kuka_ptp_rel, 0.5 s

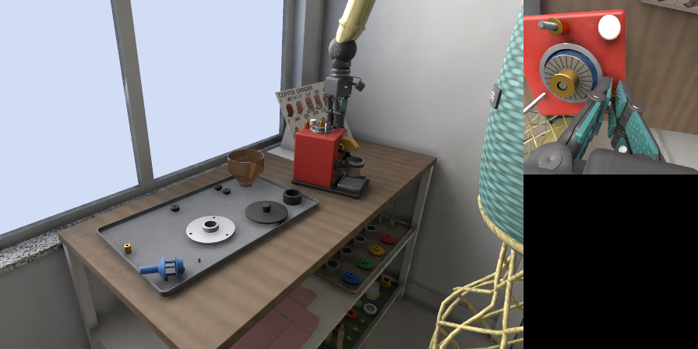R joints 142 27 -22 117 -17 -19 6, 555 -537 998, 0 0 -100, -40 -92 0, 8. Torso joints 786. Base. Camera 301 628 1327, 38 -83 -42, -91 -42 1

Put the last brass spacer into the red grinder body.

PTP_REL {A1 0.93, A2 -0.20, A3 -0.29, A4 0.29, A5 0.04, A6 -0.55, A7 -0.10}
GRIP(19.2)
